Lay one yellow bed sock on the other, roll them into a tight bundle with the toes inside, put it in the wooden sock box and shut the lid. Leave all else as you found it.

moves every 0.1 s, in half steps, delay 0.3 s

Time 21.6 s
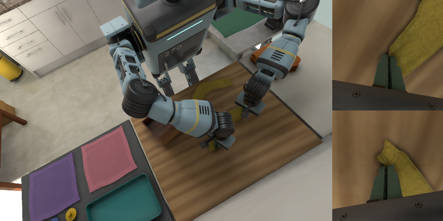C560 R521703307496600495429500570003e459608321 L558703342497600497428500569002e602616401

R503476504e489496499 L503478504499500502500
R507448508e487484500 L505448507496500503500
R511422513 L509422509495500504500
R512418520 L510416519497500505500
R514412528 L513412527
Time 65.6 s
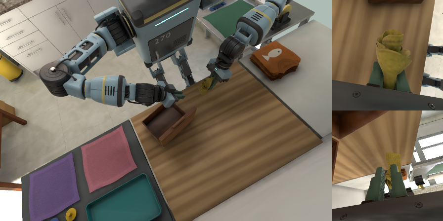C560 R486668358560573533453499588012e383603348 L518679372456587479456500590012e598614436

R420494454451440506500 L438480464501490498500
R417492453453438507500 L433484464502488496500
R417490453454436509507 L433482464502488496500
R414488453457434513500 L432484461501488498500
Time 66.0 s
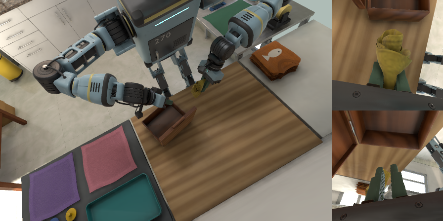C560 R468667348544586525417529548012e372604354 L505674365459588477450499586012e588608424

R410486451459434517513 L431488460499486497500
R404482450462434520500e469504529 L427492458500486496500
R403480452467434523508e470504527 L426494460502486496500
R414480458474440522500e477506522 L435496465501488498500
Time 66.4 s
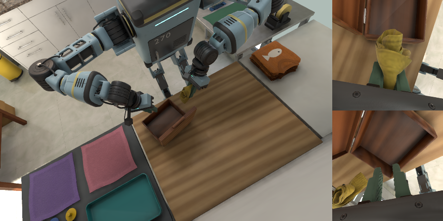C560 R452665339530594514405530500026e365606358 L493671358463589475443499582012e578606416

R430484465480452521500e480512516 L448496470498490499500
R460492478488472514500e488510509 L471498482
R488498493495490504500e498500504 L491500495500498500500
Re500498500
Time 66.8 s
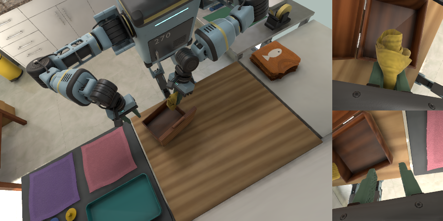C560 R432661330512599500413510452040e359607364 L478670350467590473436500577012e561605407

hold
hold
hold
hold
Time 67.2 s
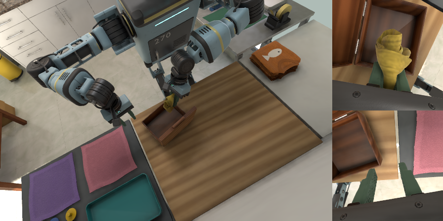C560 R429660328508600497417505445040e357608366 L475670348468590472435500576012e557605405

L500498500500498500500
hold
L500500500
hold
hold
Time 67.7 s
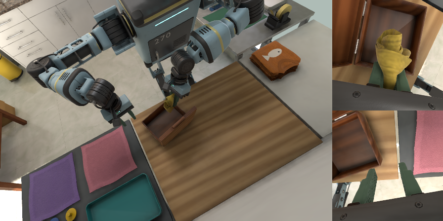C560 R429660328508600497417505445040e357609366 L475670348468590472435500576012e557605405

hold
L498522495
L495544488
L493562483
L493568480e477538488
L493572480e474540488
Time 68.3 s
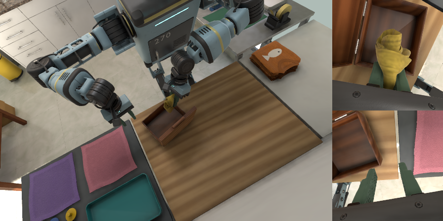C560 R429660328508600497417505445040e357609366 L475671348468590472435500576012e557605405

L491568484
L487558495
L484546505
L479534514
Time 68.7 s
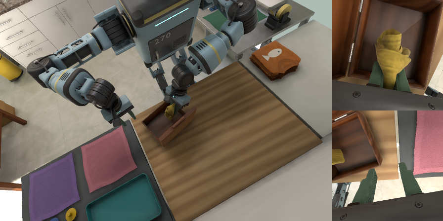C560 R429660328508600497416505445040e357609366 L474686344468591472435500576012e552614402

L477524517
L479516518
L484512516503500499540
L493508510503500499540
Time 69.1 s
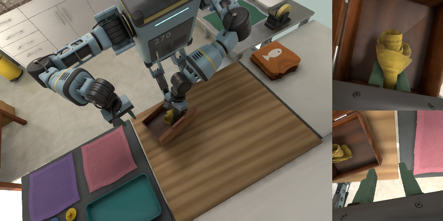C560 R429660328508600497416505445040e357609366 L470696345468590472435500576012e548620401

L499502502500500500540
L500500500500500500533
hold
hold
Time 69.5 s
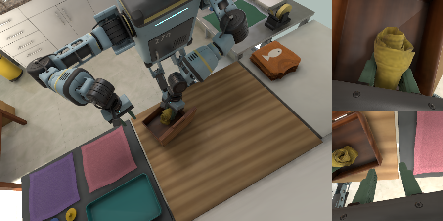C560 R429660328508600497416505445040e357609366 L467699348468591473435500576039e546622401

hold
hold
hold
hold
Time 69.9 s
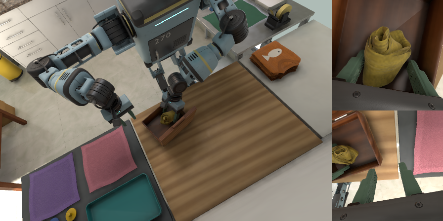C560 R429660328508600497416505445040e357609366 L467699348468591473435500576072e546622401

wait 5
L502496501
L504486505
L510474510
L515464515
L516456516497500501500
L523448521
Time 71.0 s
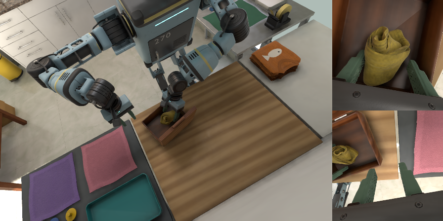C560 R429660328508600497416505445040e357609366 L467697348468591473435500576072e547621401

L529440527e535448515
L532434529
R503496499500500500506 L538434530501502498500
R518478492501496503500 L569450537504520484500
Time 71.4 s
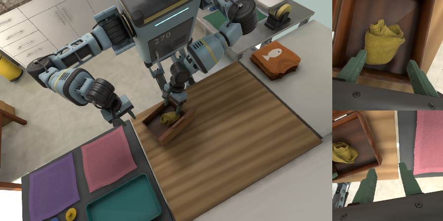C560 R429660328508600497416505445040e357609366 L472687353468590471435501576072e553614402

R535456482502492505510 L599466544506540472500
R546446477501490507500 L614476546509550466500
R549444477501490507506 L617476548509552466500
R553446478502490505500 L615474548513554468500
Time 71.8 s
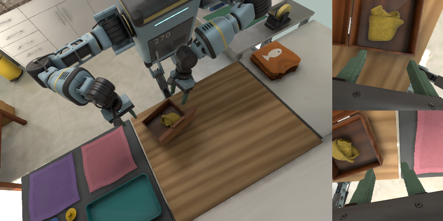C560 R432657327507600498418505444051e359607364 L484674360473593475442505582072e563603408

R556450480502492505505e566452470 L615474549516552470500e546470545
R564460482502492505500e570454472 L616476547516548475500
R571468482502494505506e577462471 L616474547513540480500
R578482486501496503500e576474473 L614474546509522487500
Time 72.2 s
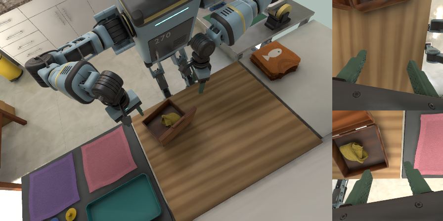C560 R443645322503600499422502438062e371598356 L508669370489599490479507597072e576597417

R586490488500498500506e580480475 L611474542505508496500
R597498489e592478477 L611474542
R604500488498500499505 L607474542
R596504491 L595476538
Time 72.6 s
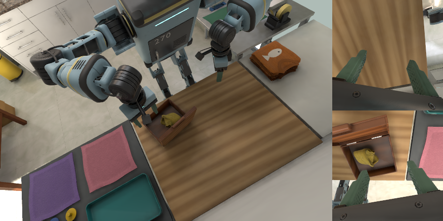C560 R458639318500600500424500435073e387589350 L533663380500600499502501600072e587592429

R580504491 L577482530
R547502493 L543488517
L513496505
hold
